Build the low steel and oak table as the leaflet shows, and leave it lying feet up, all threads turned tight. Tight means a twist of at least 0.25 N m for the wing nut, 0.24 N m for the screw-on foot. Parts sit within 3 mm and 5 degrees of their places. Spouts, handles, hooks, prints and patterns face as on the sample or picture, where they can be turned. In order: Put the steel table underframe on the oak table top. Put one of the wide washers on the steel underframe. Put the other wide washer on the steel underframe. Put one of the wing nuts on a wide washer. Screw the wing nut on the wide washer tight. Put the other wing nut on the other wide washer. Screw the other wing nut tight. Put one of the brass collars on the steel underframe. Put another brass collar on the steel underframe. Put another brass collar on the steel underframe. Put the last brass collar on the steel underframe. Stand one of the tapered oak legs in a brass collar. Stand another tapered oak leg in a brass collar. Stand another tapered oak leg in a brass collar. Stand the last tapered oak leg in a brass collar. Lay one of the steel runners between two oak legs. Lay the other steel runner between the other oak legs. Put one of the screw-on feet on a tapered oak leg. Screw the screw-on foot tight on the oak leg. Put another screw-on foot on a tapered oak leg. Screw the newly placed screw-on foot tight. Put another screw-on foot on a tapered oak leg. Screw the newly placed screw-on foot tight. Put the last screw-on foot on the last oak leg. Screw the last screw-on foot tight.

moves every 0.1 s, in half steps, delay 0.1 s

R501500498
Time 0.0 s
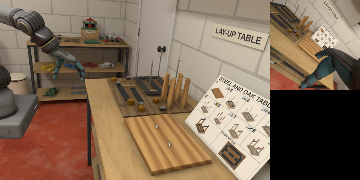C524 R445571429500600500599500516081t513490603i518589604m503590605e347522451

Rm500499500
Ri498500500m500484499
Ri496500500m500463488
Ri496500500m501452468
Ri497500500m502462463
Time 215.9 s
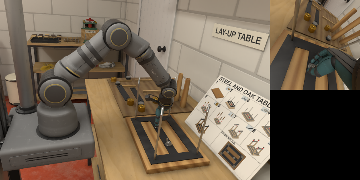C524 R538630455485596476525527593017t515524604i520553605m505555605e487526420

hold
Rt513518493m498485493
Rt512518493
Rt511518493
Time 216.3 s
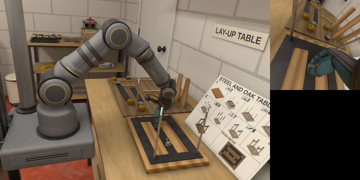C524 R539630455484596477527527592017t516525604i520553605m506555606e487526420

hold
Rt511517494
R498500499498498499500t510514495i500504500m499488494
R498500499498480499500t509511495i500506500m499491494e502504507
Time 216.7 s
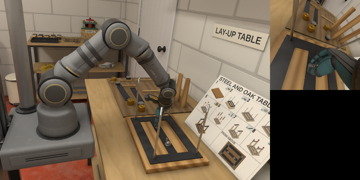C524 R538630455484596477527527593016t516525604i520553605m505554605e487526420

R498500499498462499500t508509496m499492495
R498498499500444500500t507508496m500493495
R498496499500434500500t506506497m500494496
R498488499500432500500t504504498m500495497
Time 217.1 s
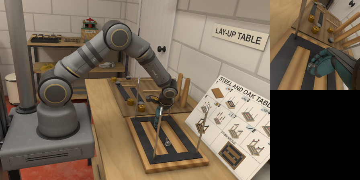C524 R538631455489596473507527596017t519527603i520559605m504554604e489528421

R498478499500432500500t501501499m500496498
R498462499500434500500t500499500m500498499
R500454497500440500500t498497501m500499500
R501464498500458500500t494493503m501506503
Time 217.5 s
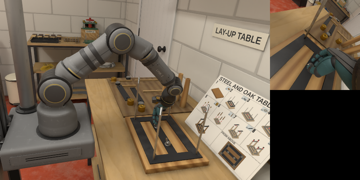C524 R538627455500596471472527592015t521528602i520559605m504551602e490529420

R501478498t493492502m501507503
Rm501507503
Rt496496500
Rt498498500
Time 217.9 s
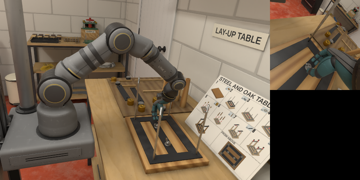C524 R539624455504596472459527587026t514520604i520559605m505559605e490529420

hold
R500496500t500497500i500503500m500503500
R500480500500502500500t500492500i500509500m500509500
R500462500500506503500t500489500i500511500m500511500
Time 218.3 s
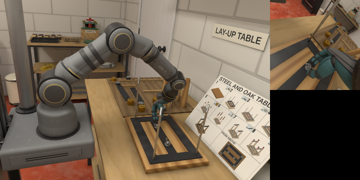C524 R539623455504596472459527587033t513517604i520562605m505562606e490529420

R499442502502518510500
R495430509503532515500
R490428531505540519500
R481434554506544521500
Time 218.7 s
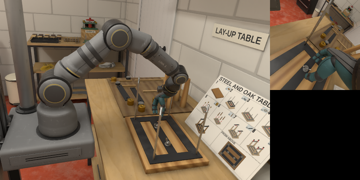C524 R538613456494596473469524592050t513508604i520570605m505571606e487526419

R473442582509546521500
R465450601510546522500
R462456614512546520500
R459462620512546520500
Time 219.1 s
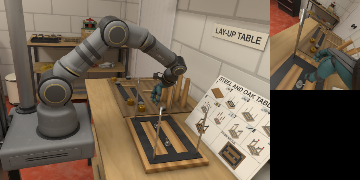C524 R532605471478596481491517598050t513508604i520571605m505571606e485524422

R460474618513546519500
R461490611514546520500
R467512598516546519500
R473536582517546517500e500510518
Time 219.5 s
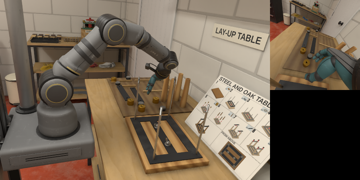C524 R526602489465593495514511598050t513508604i520571605m505571606e483524425

R478564563517546517500e510516513
R487586544518544515500e523526507
R495600525518540513500e535534498
R499602510517536511500
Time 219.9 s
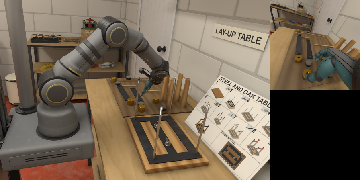C524 R523614499457589513536504593050t513508604i520571605m505571606e486527427

R502586501512528507500
R500564497509520505500
R500538497
hold
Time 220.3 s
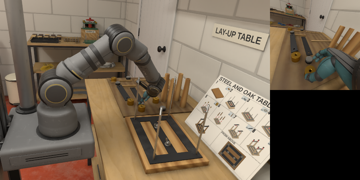C524 R523625499456587523548501588050t513508604i520571605m505571606e491532425

R501506498
hold
hold
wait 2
R500516500
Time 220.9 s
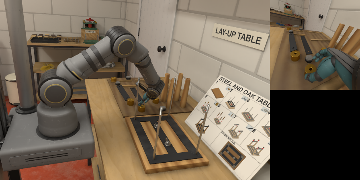C524 R523626499456587524548500588050t513508604i520571605m505571606e491533425

R500532500
R502544501
R503544500
R501532498
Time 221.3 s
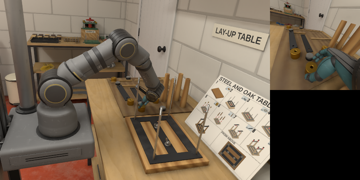C524 R523632499456587524548500588050t513508604i520571605m505571606e494537425

hold
hold
Rt500504500i500497500m500497500
Rt500506500i500495500m500495500
Rm500495500
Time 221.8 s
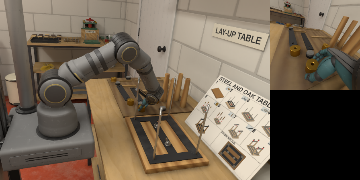C524 R523634499456587524548500588048t513509604i520569605m505570606e495538425

Rt500505500i500495500m500494500
Rt500504500i500495500m500494500
Rt500504500i500495500m500494500
Rt500504500i500495500m500494500
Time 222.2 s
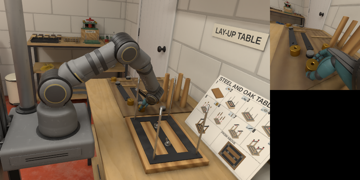C524 R523634499456587524548500588036t513515604i520564605m505563606e495538425

Rt500502500i500498500m500498499
Rt501511498i500495499m500495498
Rt501519496i499492498m500492497
Rt501521495i499491498m500491497
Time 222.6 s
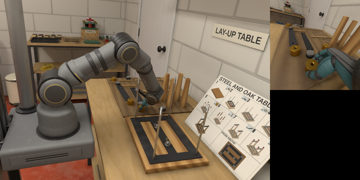C524 R523634499456587524548500588033t513516604i520561605m505561605e495538425

Rt501521495i499490498m500489497
Ri499489498
Rt501514497i499492499m500492498
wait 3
R500482500
R500462500
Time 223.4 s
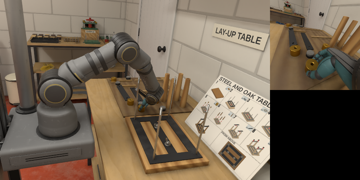C524 R523634499456587524548500588032t513516604i520561606m505560605e495538425

R499434502500504500500t502516497i499492498
R497412500500508500500t502518496i499491498m500491497
R496386499500514500500t502520495i499490497m500490497
R497370495502518501500t502521495
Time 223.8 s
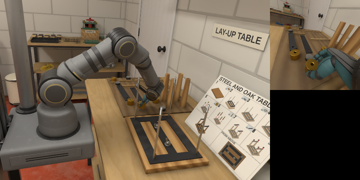C524 R523625500457587525551500586032t513516604i520561606m505560605e489530424

R509366474502520501500
R523372448500522500500
R540388421500522500500
R549400405500520500500
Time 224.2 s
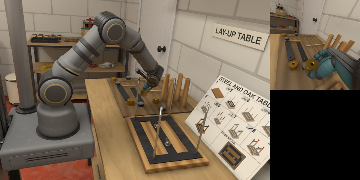C524 R524605496460587530560500580032t513516604i520561605m506560605e478518419

R559414393500520500500
R561424387500520500500
R565432382500520500500
R565436379500518500500
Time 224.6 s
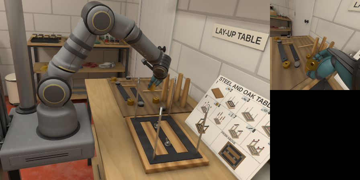C524 R533591480464587534568500573032t513516604i520561605m506560605e472513413

R568440379500518500500
R569444378500516500500
R569446378500518500500
R567448376499518502500
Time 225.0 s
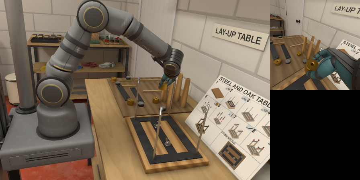C524 R544582461468587537575500566032t513516604i520561605m506560605e471513409

R567448376499518502500
R569450375500516500500
R569452375500516500500
R569454375500518500500t503521494i499490498m499490497
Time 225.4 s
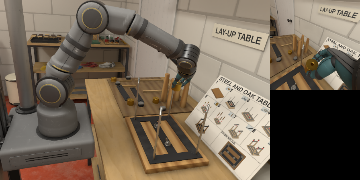C524 R555574442471587540581500559032t513516604i520561605m506560605e474514405

R569456375500520500500
R569460378500520500500
R564468384500520500500
R558478397500518500500
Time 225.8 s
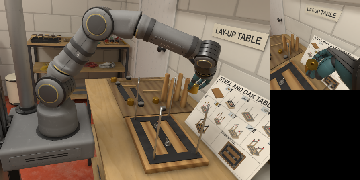C524 R566568423475587543586500550031t514517604i520561605m505560605e481519400

R543494421500516500500
R531508448500514500500
R516512472
hold
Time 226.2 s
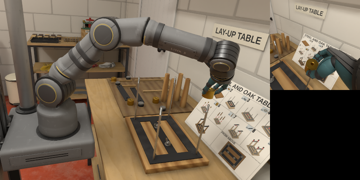C524 R573567411478587545590500543031t514517604i520561605m505560605e485523396

hold
hold
hold
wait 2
R502510501497500497500
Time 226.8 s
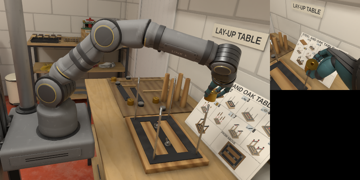C524 R574568410479587545591500541031t514517604i520561605m505560605e485523396

R503522500
R503528500496500499500t501521495
R502528501
R502526501
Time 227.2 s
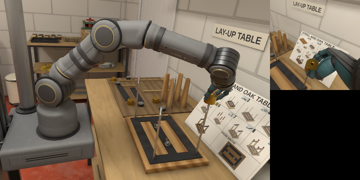C524 R574572410480588544591500541031t514517604i520561605m505560605e486523396

R500522500498500499500
R500516500
hold
hold
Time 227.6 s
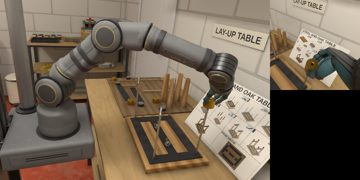C524 R574575410480588543591500541031t513517605i520561605m505560606e486524396

hold
hold
R498514499
R498536499
R500568500e513512503
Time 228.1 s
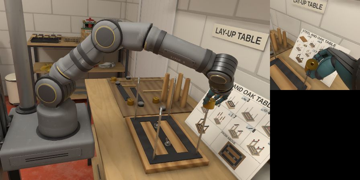C524 R574576410480588543591500541031t513517605i520561605m505560606e486524396

R500594500
R500618500
R500632500
R500640500
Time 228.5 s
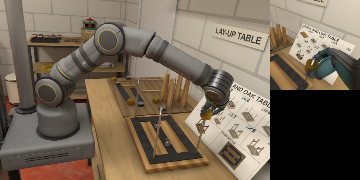C524 R574591410480588543591500542031t513517605i520561605m505560606e490528396

R500642500t500521495
R498636499
R498626499
R498604499
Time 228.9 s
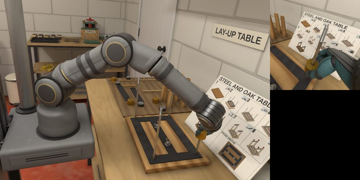C524 R574613410480588543591500542031t512517605i520561605m505560606e495536393

R498582499
R500556500
R500540500
R500526500
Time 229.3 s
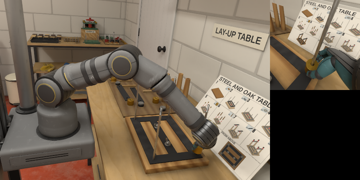C524 R574626410480588543591500541031t512517605i520561605m505560606e498542391

R500518500t502516496i499492498m500492497
Rt501506499i500497499m500497499
Rt500499500i500501500m500501500
Rt499499500i500501500m500501500
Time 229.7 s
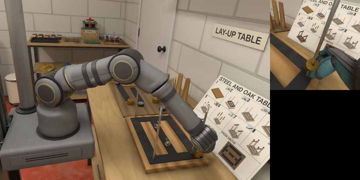C524 R574629410480588543591500541033t513516605i520562605m505561606e499543391

Rt499498500i500502500m500502500
Rt499498500i500502500m500502500
Rt500495500i500506500m500506500
R500500500t500494500i500506500m500507500
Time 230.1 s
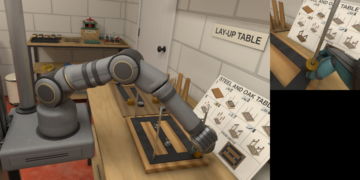C524 R574630410480588543591500541039t512513605i520565605m505564606e499543391

Rt501496500i500504500
hold
hold
hold
R504484493
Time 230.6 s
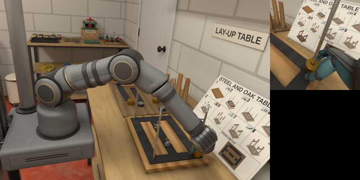C524 R574630410480588543591500541047t513509605i520569605m505570606e499543391

R506466484t500498500i500502500m500502500
R508436475500502500500
R508412472
R500390484502506501500
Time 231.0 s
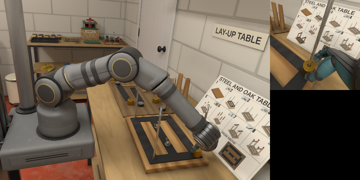C524 R575622407481588543591500541050t513508605i520570605m505571606e497540391

R492376501502510501500
R493366512502514501500
R501358514500514500500
R511356512500514500500
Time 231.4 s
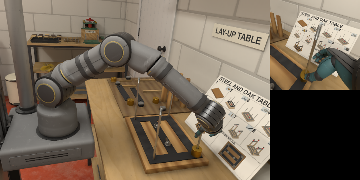C524 R575602408483588545594500535051t513508605i520571605m505571606e491529394

R519356508500512500500
R524356509503512500500
R529360512503514500500
R539380519502516501500
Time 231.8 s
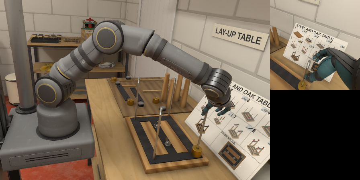C524 R578579409486588546596500528051t513508605i520571605m505571606e486524397

R545408527502516501500
R546450529502514501500
R539486525
R526502516501506498500
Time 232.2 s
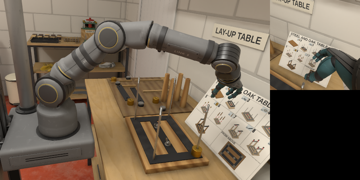C524 R585569413489587548598501521051t513508605i520571605m505571606e488526399

R514506509
hold
hold
hold
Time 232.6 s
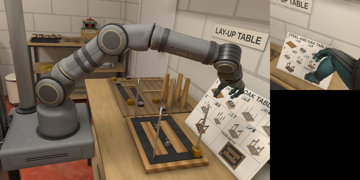C524 R587569414490587548598500520051t513508605i520571605m505571606e489527400

hold
B500502500
B499508500
B498516499
B497525499
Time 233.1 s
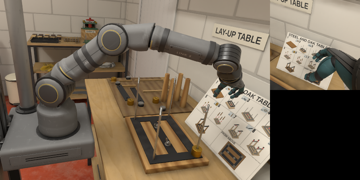C524 R586570416490587548598500520051t513508605i520571605m505571606e488527402

B496534499
B495542499
B495549498
B494555498
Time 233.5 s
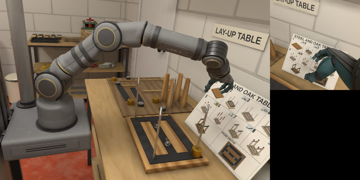C524 R580569429491587548598500519051t513508605i520571605m505571606e481527417

B493560498
B493565498
B493569497
B492571497
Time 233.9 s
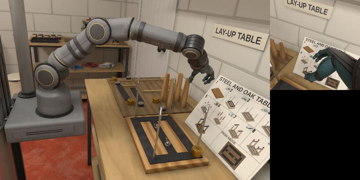C524 R569569452491587548598500519051t513508605i520571605m505571606e470527442

B492572497
B492573497
B492572497
B492570498
